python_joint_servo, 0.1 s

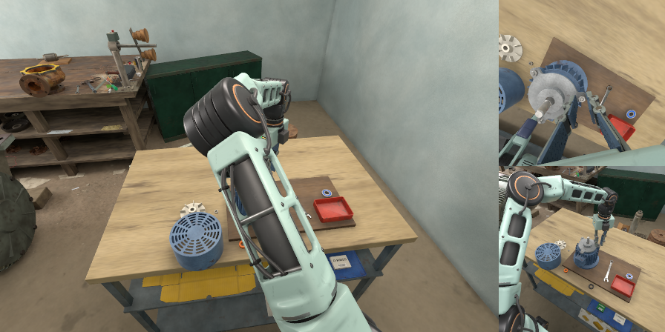R joints -30 52 -55 79 43 72 107, 607 -17 177, -1 -1 -100, 71 -70 0, 22. Torso joints 385. Base. Head -7 40. Camera 4 125 711, 76 -9 -65, -11 -99 0
arm.servo_j([-0.529, 0.911, -0.969, 1.375, 0.745, 1.253, 1.859])
arm.gripper.move(0.022)
torso.move(0.385)
base.move(0.000, 0.000, 0.000)
head.move(-0.114, 0.705)

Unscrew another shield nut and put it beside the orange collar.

arm.servo_j([-0.529, 0.910, -0.969, 1.375, 0.744, 1.252, 1.858])
arm.gripper.move(0.000)
head.move(-0.113, 0.704)
